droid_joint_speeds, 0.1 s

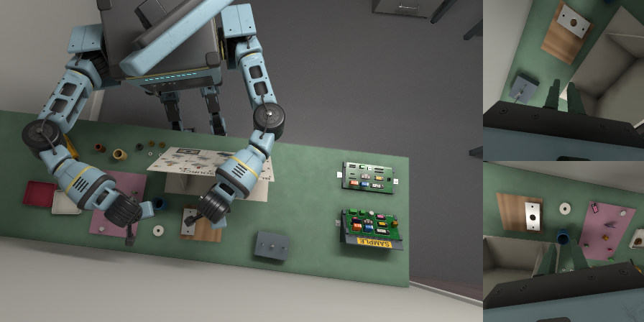R joints 129 24 -108 74 -71 86 39, 575 -164 229, 0 -1 -100, 12 -99 1, 27. L joints 119 12 -92 57 -82 95 -41, 604 90 234, 0 0 -100, -100 -6 0, 15. Torso joints 465. Base. Camera 682 158 1302, -22 3 -97, 15 99 0

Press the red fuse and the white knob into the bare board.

[0.00, 0.01, 0.00, 0.01, 0.00, 0.00, 0.00, 0.75, 0.00, 0.00, 0.00, 0.01, 0.00, 0.00, 0.01, 0.86, 0.000, -0.068, -0.172, -0.18]
